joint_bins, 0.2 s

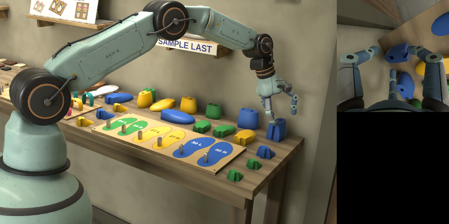R joints 24 50 53 -11 48 -138, 641 -352 86, 23 -33 -92, -46 79 -40, 73, tips 0 -44 147, 39 22 147, -39 23 147. Torso joints 205. Base. Camera -596 -747 552, 77 53 -35, 57 -82 3

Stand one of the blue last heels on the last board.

128 131 134 126 118 132 131 128 128 128 128 128 128 128 128 128 128 128 128 128
